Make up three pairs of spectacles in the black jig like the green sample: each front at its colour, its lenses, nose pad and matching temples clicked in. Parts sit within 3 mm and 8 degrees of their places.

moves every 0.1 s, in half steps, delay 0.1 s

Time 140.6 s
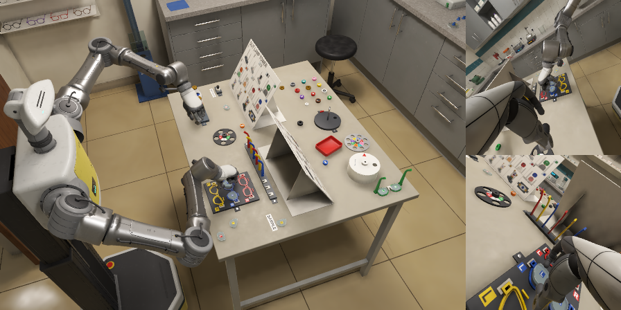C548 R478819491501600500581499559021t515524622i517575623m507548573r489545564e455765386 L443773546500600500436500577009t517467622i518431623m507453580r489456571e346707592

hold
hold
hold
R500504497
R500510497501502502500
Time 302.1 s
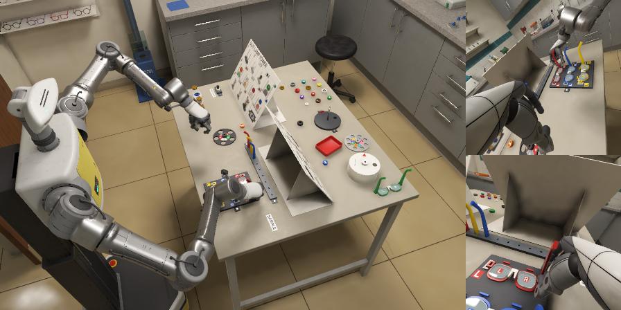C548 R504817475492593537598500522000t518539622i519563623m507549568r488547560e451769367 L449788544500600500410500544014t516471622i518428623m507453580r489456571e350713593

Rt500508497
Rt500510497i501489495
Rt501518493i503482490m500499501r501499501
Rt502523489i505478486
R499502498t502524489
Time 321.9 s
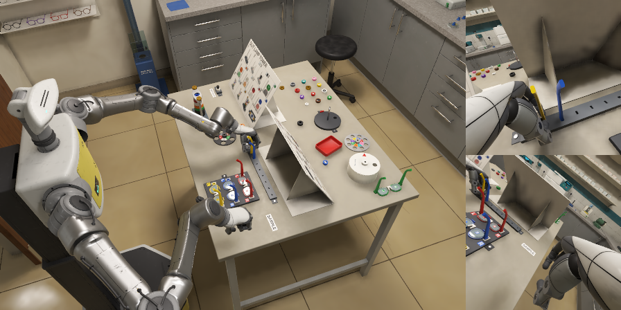C548 R491789416500600500590500543012t516531622i518571623m507546580r489543571e442730319 L506820540513593465407500464001t518461623i519435624m507453580r489456571e389756568

Lt501492497i502509495
Lt500492497m500500496r500500497
Lt501491497m500500497r500500497
Lt501491497i501508497m500500497r500500497
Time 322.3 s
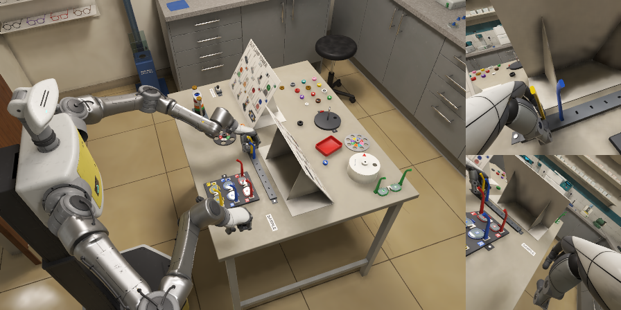C548 R492789416500600500590500543012t516531622i518571623m507546580r489543571e442730319 L506820540513593465407500464000t518460622i520437623m507453577r489456568e389756568

Lt501491497m500500497r500500497
L497496500t501492497m500500497r500499497
L497492500
L497486500t501492497m500500497r500499497
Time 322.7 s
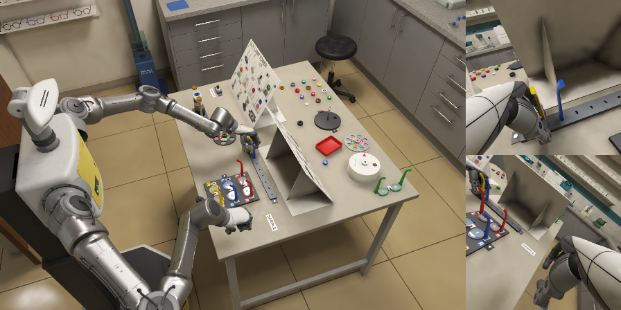C548 R491789416500600500590500543012t516531622i518571623m507546580r489543571e442730319 L506820540513593465407500464000t518460622i519437623m507453573r489456565e389756568

L498480501
L494476499
L481474491t501492497m500499498r499499498
L465474479
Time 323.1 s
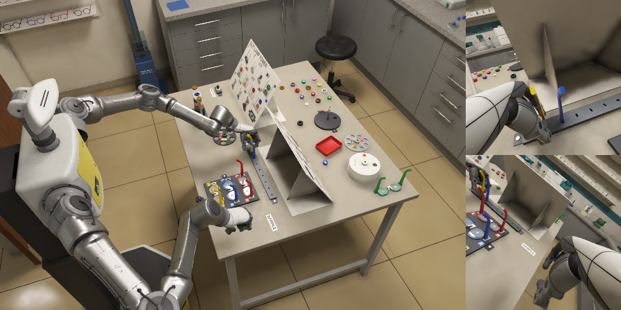C548 R492789416500600500590500543012t516531622i518571623m507546580r489543571e442730319 L506817540513593465407500464000t518460622i519437623m507453570r489455562e389754569

L450482462e470504517
L440492447e469514512
L437498440e469522508
L436502435498498501500e470526502
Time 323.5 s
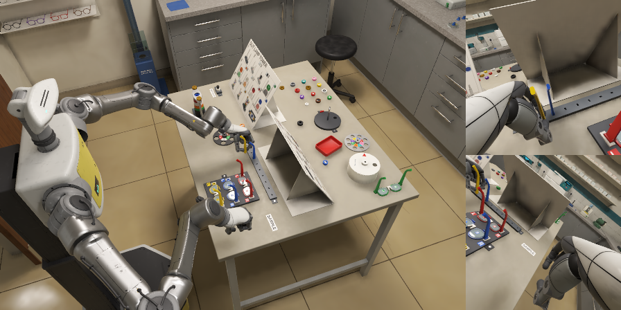C548 R491789416500600500590500543012t516531622i518571623m507546580r489543571e442730319 L498813535514593466407501464000t518460622i519437623m507452568r488454560e382755573

L437502437
L437500437
L438500439
L439500440500500500500
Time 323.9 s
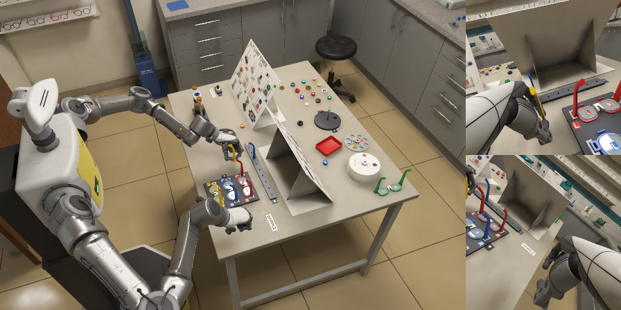C548 R492789416500600500590500543012t516531622i518571623m507546580r489543571e442730319 L484813520514593466407500463000t518460622i519437623m507452568r488454560e375761573

L442500443e484524492
L445500444498500501500e487522492
L447500447498500501500e490522490
L448500449e491524487
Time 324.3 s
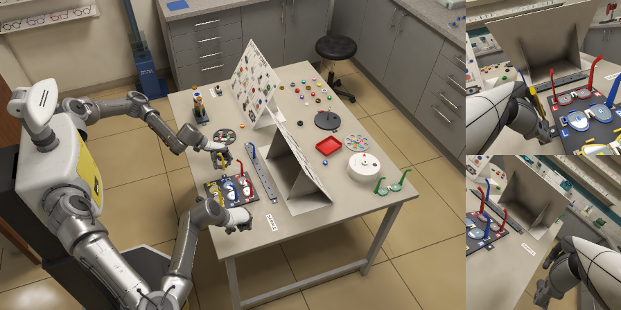C548 R491789416500600500590500543012t516531622i518571623m507546580r489543571e442730320 L472813508515593466407501462000t518460622i519437623m507452568r488454560e371767572

L454500450e495524484
L460504452500498500500e499524481
L479506461e508520480
L493506470
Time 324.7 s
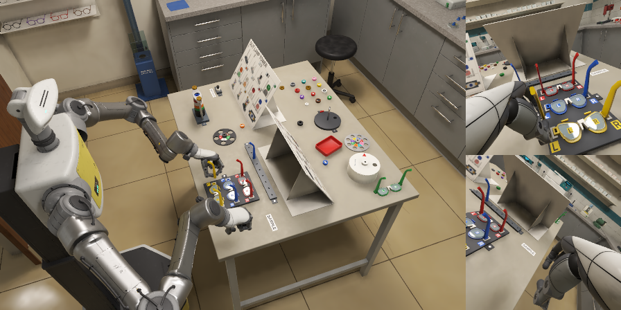C548 R491789416500600500590500543012t516531622i518571623m507546580r489543571e442730320 L463813499515593465408501462000t518460622i519437623m507452568r488454560e369772569

L501506484500502503500
hold
hold
hold
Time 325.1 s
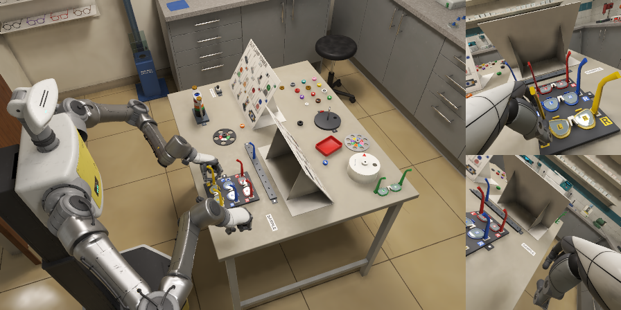C548 R492789416500600500590500543012t516531622i518571623m507546580r489543571e442730320 L462815493514593465408500462000t518460622i519437623m507452568r488454560e370774566

hold
L496504501500498500500
L496510501500496500500
L496512501499496498500
L498508501
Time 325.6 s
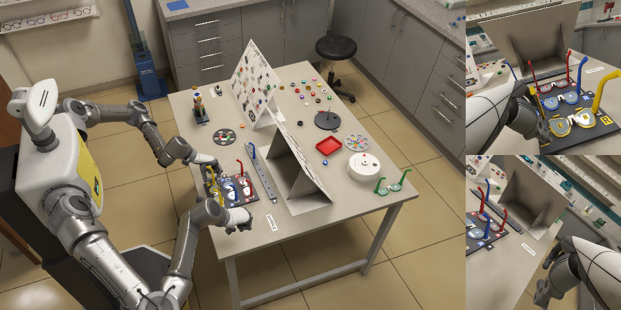C548 R492789416500600500590500543012t516531622i518571623m507546580r489543571e442730320 L462816494514593466408499461000t518460622i519437623m507452568r488454560e370775566

L498504501
hold
hold
hold
